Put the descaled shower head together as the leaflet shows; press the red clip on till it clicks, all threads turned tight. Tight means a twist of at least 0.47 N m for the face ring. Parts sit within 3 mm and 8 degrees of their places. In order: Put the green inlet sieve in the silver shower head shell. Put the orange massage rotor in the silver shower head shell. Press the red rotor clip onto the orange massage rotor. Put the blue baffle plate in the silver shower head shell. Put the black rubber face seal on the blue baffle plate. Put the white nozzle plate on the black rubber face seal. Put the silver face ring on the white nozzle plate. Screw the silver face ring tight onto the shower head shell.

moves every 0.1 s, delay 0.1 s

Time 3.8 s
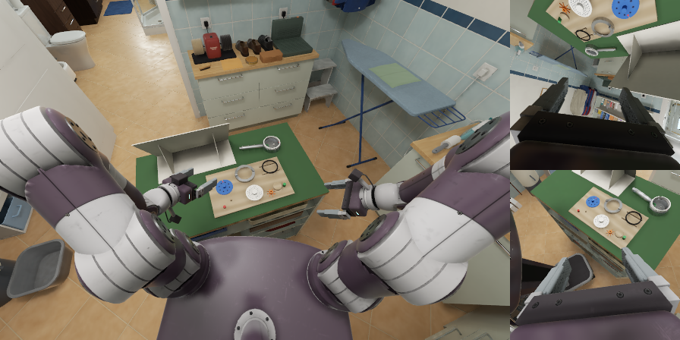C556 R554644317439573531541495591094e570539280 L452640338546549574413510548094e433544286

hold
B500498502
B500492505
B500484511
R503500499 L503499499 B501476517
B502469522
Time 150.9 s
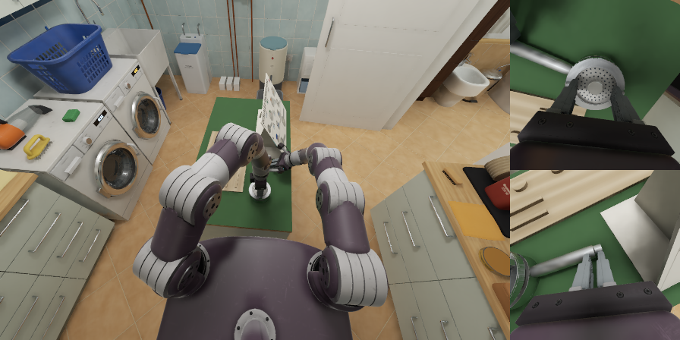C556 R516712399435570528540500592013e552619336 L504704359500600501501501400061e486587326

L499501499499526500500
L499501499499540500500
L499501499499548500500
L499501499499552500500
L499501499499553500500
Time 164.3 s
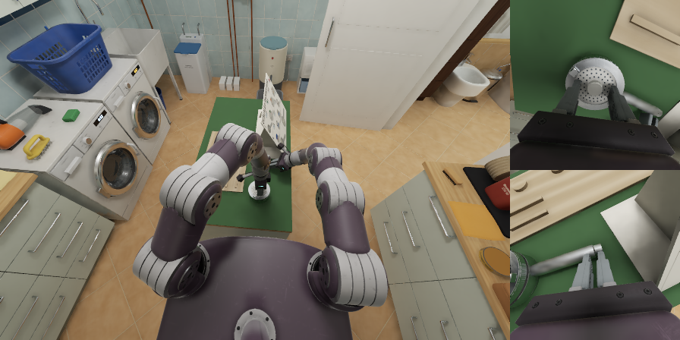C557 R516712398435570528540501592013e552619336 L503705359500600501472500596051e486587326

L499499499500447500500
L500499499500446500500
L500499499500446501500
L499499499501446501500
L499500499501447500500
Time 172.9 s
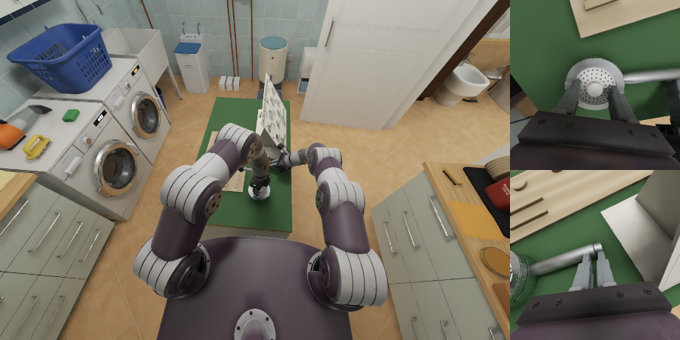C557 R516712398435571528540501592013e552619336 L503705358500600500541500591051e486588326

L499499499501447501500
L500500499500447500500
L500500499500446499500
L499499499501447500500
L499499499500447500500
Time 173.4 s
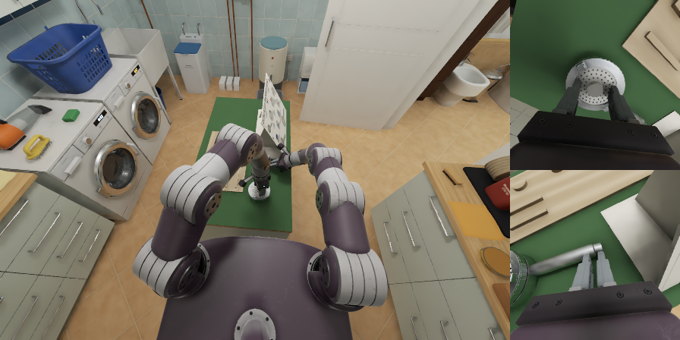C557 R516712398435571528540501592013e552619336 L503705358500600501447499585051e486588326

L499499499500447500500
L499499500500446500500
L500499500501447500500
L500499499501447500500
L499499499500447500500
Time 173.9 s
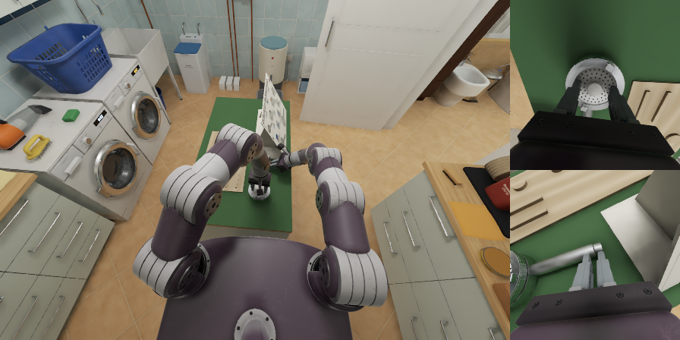C557 R516712398435571528540501592013e552619336 L503705358500600501400500502051e486588326

L499499499500447500500
L499500499501447500500
L500499499501447500500
L500499499500451500500
L500499499500469500500
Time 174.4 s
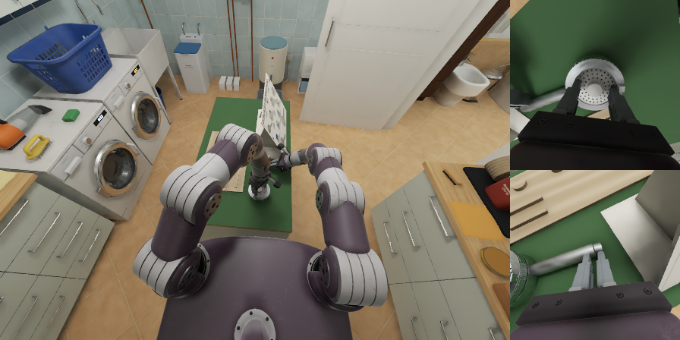C557 R516712398435571528540501592013e552619336 L503705358499600500441500419051e486588326

L499499499501488500521
hold
L499499499500503499500
L499499500500514499500
L499500499500526500500
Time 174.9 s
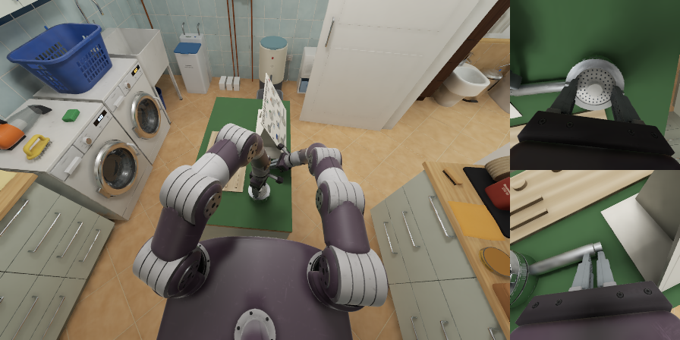C557 R516712398435571528540501592013e552619336 L503705358500600500443500418061e486588326

L500500499500539500500
L500500499500548500500
L500500499500550500500
L500499499499551500500
L500499499499551500500
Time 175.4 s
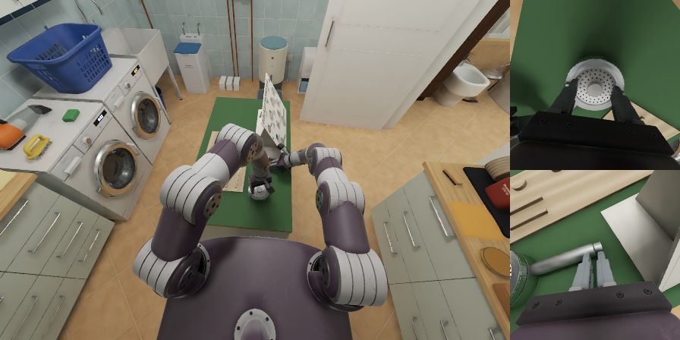C557 R516712398435571528540501592013e552619336 L503705358500600501401500487061e486588326

L499500499499552500500
L499499499500552500500
L499499499500551500500
L499499499499551500500
L499499499499551500500
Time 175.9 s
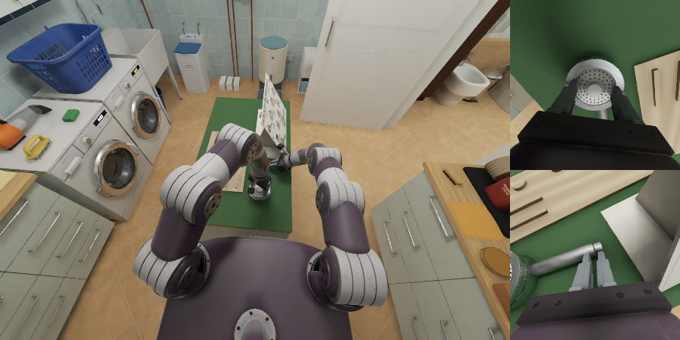C557 R516712398435571528540501592013e552619336 L503705358500600501432499574061e486588326

L500500499500551500500
L500500499500550500500
L500499499499544500500
L499499499499537500500
L499500499499527500500
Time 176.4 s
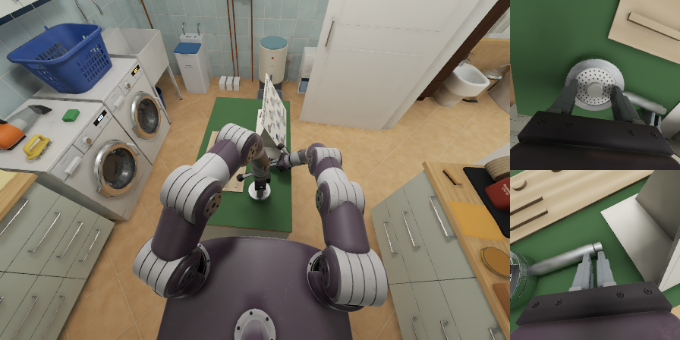C557 R516712398435571528540501592013e552619336 L503705358500600501510499600061e486588326

L499500499499519500500
L500499498499510500500
hold
hold
hold
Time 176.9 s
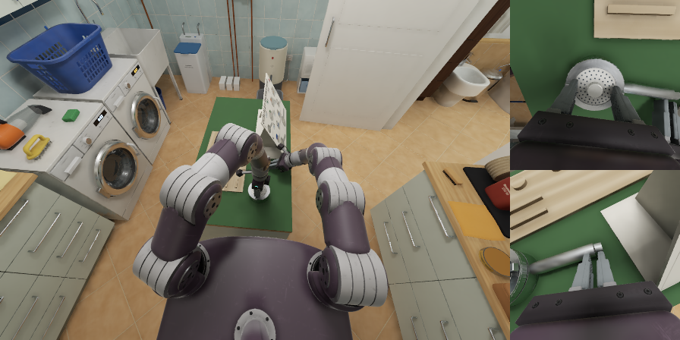C557 R516712398435571528540501592013e552619336 L503705358500600501525499597061e486588326

hold
hold
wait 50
L501500499499502500490
hold
hold
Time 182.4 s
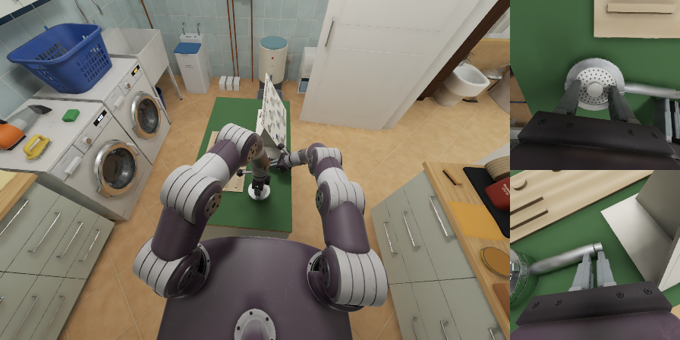C557 R516712398435571528540501592013e552619336 L503705358499600501526500596051e486588326

hold
hold
hold
L499493499502500499500
L500484500505500497500
R503495497 L500473499508500496507
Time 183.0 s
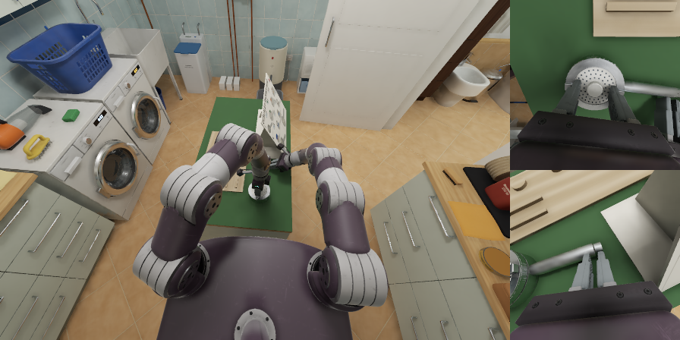C557 R516712398435571528540501592013e552619336 L503704358501600502527498596051e486585325

R509489494 L498465497510500495500
R516481490500500500511 L496460492511500494523
R521475485 L493460487511500494500
R524473479500500500530 L492465485509500495512
R525474472 L493473488507500496500
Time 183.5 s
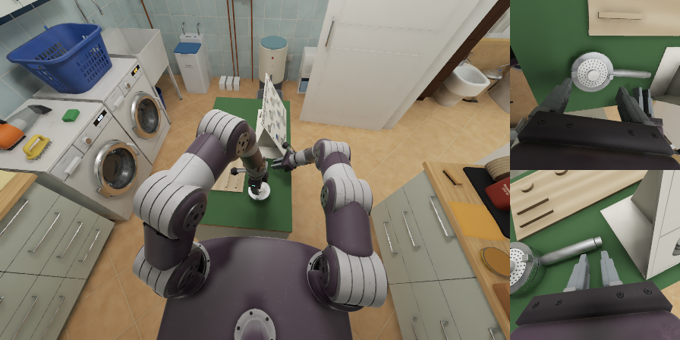C557 R523704394435571529541500591038e558606335 L501685355511597521526476594093e479565313

R524476469500499500528 L496483492504500498500
R523477469 L498493496502500499500
R520480472499499500514
R516484478
R509490486 L500499499
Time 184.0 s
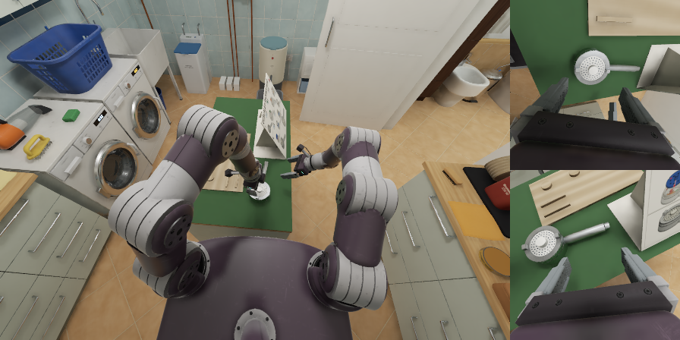C557 R536693379436571529541499591094e566590329 L500679353514595527525470592094e477562310

R504495493
R500498497
hold
hold
hold
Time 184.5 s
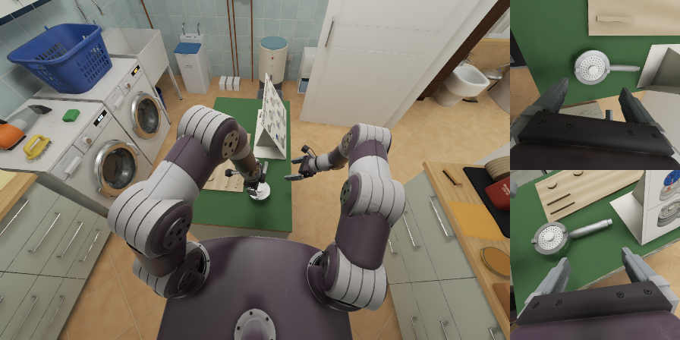C557 R538691377435571528540500592094e567589329 L500679353514595527525471592094e477562310

hold
hold
hold
hold
hold
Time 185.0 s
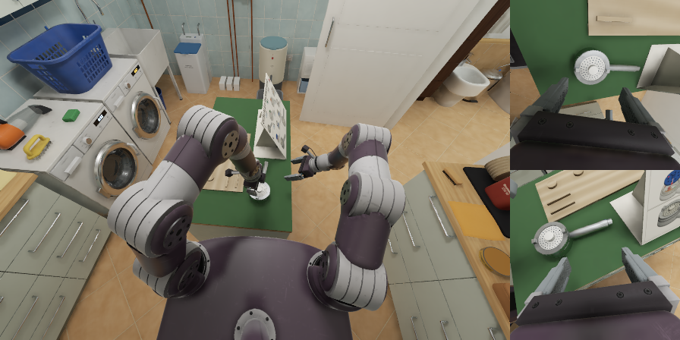C557 R538691377435571528540500592094e567589329 L500679353514595527525471592094e477562310

done
